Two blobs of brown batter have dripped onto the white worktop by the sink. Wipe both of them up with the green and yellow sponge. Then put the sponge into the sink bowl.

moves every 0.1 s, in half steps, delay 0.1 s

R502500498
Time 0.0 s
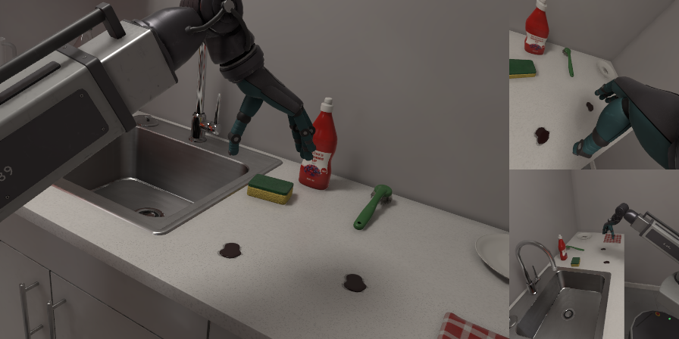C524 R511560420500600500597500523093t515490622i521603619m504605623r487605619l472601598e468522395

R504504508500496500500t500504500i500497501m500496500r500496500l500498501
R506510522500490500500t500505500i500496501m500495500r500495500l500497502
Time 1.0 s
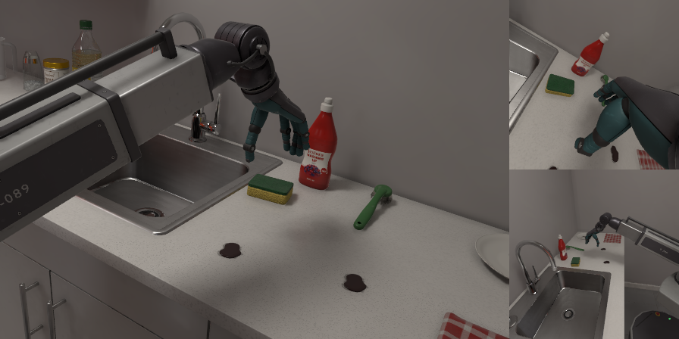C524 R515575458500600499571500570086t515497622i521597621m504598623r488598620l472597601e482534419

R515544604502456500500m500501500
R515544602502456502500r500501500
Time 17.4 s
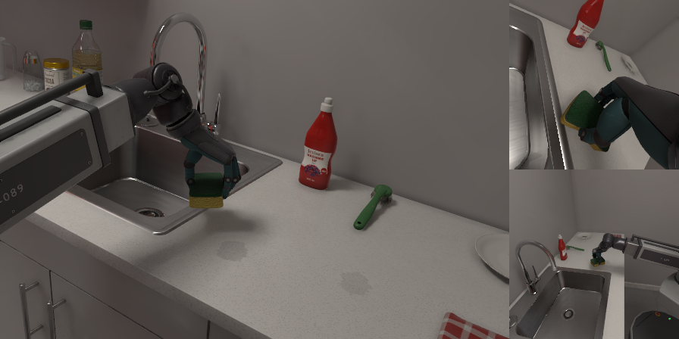C524 R484596457500600499595500530046t517513623i521575623m504573624r488569620l472569608e448552424

R443502592502438502500
R443504592502438502500
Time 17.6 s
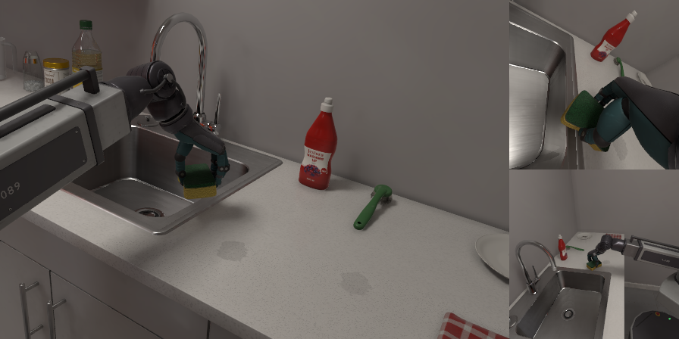C524 R480596465500600499589501546046t517513623i521575623m504573624r488569620l472569608e447552426

R443504592502438500500
R443508592502438502500
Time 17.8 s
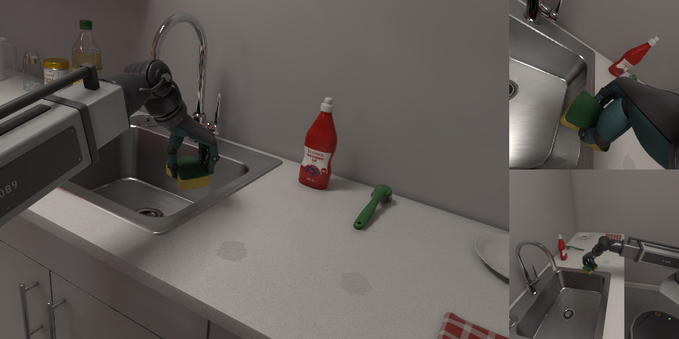C524 R472597477501600499572500569046t517513623i521575623m504573624r488569620l472569608e444552433

R445520592502440502500
R453544584502448502500
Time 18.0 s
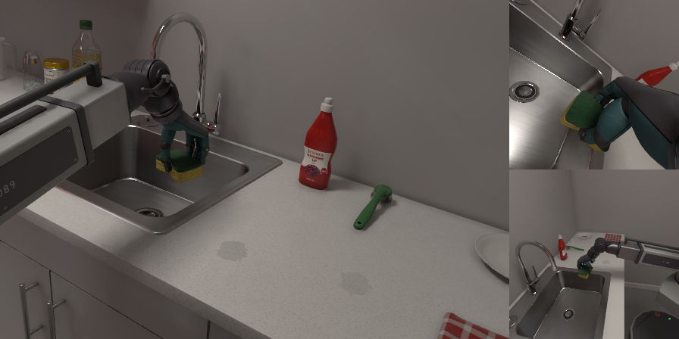C524 R466598487501600499556501583046t517513623i521575623m504573624r488569620l472569608e444553440

R463568572502458502500
R476592552502474502500
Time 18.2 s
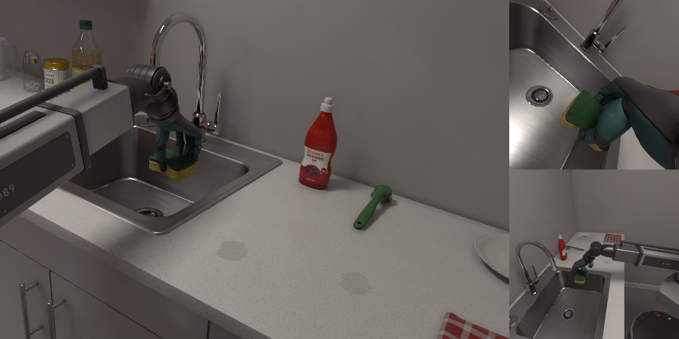C524 R461605495501600499542501591046t517513623i521575623m504573624r488569620l472569608e444558446

R490606534502486502500
R498614522
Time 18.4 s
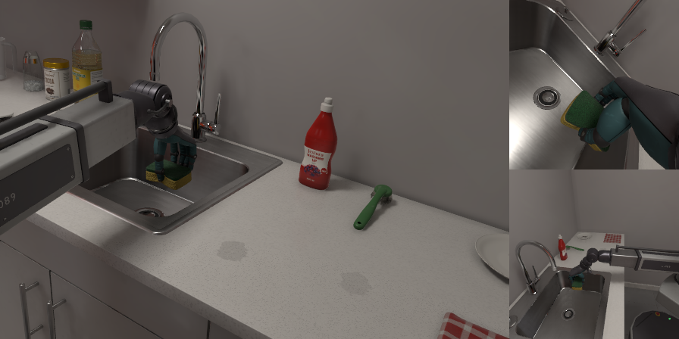C524 R460616499501600499536501593046t517513623i521575623m504573624r488569620l472569608e444568449

R502614518
R502608512
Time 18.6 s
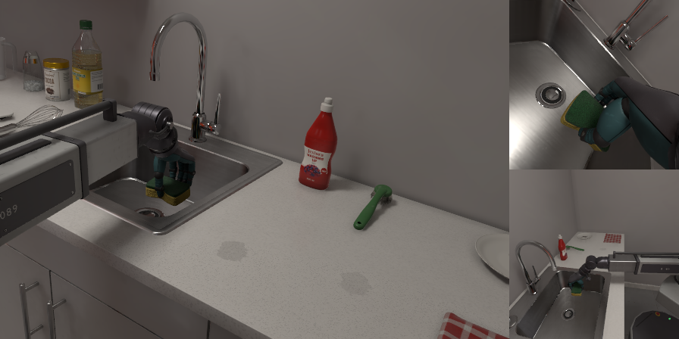C524 R460628502500600499536501593046t517513623i521575623m504573624r488569620l472569608e445578451

R502602508
R502586504
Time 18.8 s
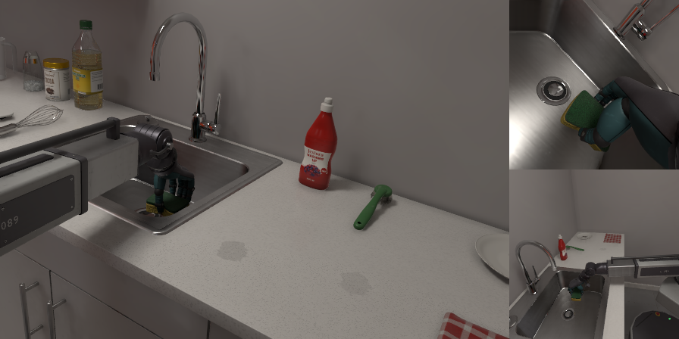C524 R460640503500600499536501593046t517513623i521575623m504573624r488569620l472569608e445587452

R502570500
R502550498
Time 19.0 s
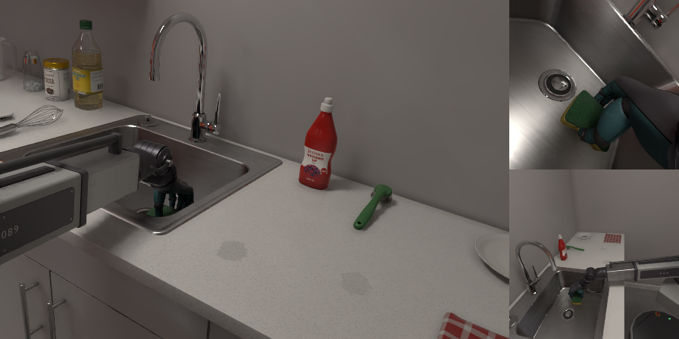C524 R460647503500600500536500593046t517513623i521575623m504573624r488569620l472569608e445594452

R502534498
R502516498
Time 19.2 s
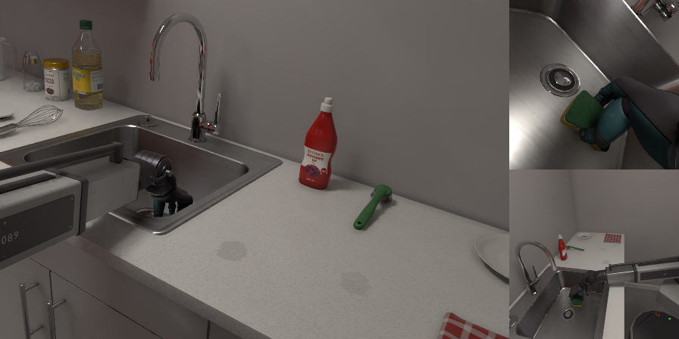C524 R460651503500600500536500593046t517513623i521575623m504573624r488569620l472569608e445597452

hold
hold
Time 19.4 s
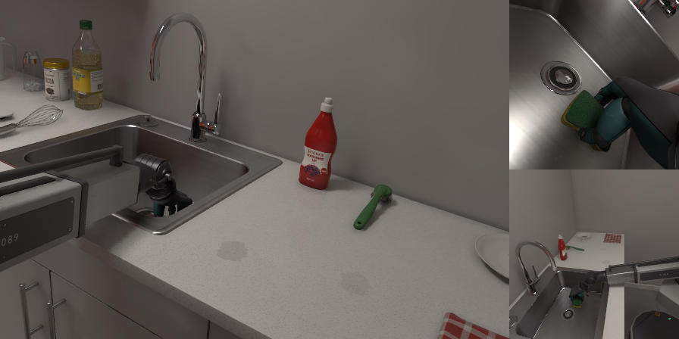C524 R460652503500600500536500593046t517513623i521575623m504573624r488569620l472569608e445598452

R502500500
hold
